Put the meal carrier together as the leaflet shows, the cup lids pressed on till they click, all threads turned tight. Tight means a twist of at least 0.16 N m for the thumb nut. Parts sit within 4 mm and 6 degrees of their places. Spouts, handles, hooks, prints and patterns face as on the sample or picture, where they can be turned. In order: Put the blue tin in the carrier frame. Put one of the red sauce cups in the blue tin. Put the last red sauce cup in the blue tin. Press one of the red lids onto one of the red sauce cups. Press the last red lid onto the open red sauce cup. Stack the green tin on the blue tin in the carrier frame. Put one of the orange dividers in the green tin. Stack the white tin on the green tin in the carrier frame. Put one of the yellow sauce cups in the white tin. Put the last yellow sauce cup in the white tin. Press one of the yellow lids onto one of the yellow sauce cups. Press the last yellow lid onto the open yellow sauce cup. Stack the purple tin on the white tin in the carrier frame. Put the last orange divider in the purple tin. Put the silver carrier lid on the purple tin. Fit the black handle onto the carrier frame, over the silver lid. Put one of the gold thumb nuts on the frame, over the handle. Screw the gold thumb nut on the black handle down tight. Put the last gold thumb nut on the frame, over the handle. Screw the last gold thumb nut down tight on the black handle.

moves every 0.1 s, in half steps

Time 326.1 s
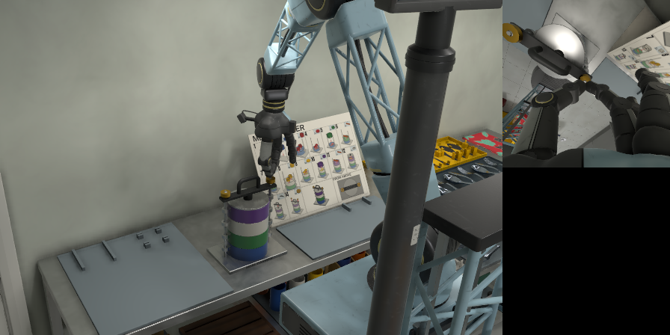C526 R518675607500600500532500595000t500487676i530596676m500507678r470595676e542536518

R496500501500402500500i500512494r500513494
R498498498498404500500i500510494r500510495
R498500498498404500500i500507496m500497498r500507496
R498500500498404502500
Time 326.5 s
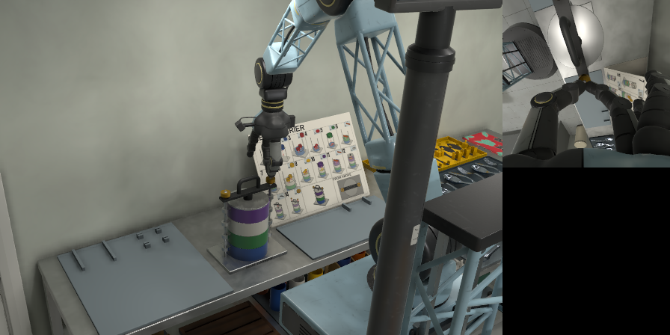C526 R517675606501600500465500594000t500487675i530608669m500507678r470608670e548535520

R498500498500402502500i500503498r500503498e519498507
R498498498500402502500
R497500496500402500500
R499500496500404500500
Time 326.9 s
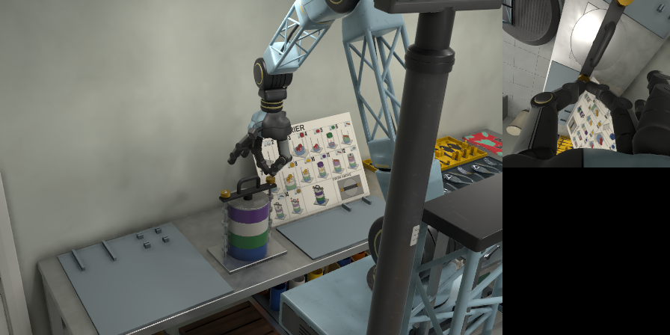C526 R517675606500600500414500551000t500487675i530610668m500507678r470609668e552535522

R501500496498404500500
R499506496498424500500
R500518500500464500500
R500524502500514500500
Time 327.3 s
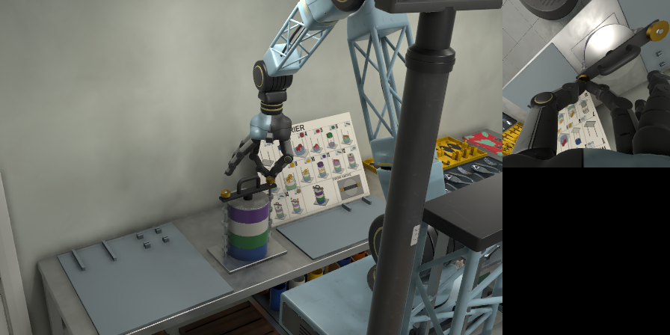C526 R517677606500600500401500512000t500487675i530610668m500507678r470610668e555535524

R500514502500560500500
R500508502500588500500t500503499i500501499m500494498r500502499
R500508502500598500500t500504499m500492497r500501499
R500508502500600500500t500505499i500498501m500491497r500498501
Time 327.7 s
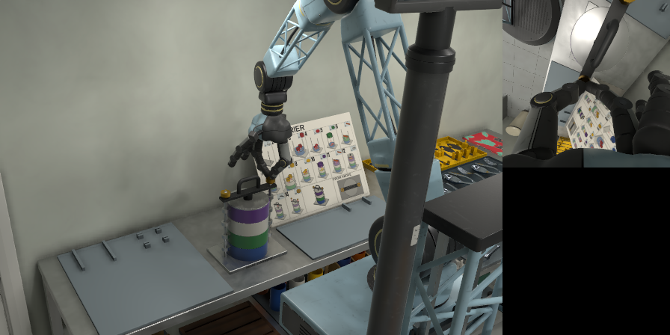C526 R517677606500600500423500564000t500488675i530611667m500507677r470610668e551535523

R502508502500600500500t500506498i500496503m500490496r500495503
R502508502500600500500t500507498i500494504m500489495r500494504
R502508500500600500500i500493504m500488495r500493504e465506488
R502508500502600498500t500509497i500493504m500486494r500493504
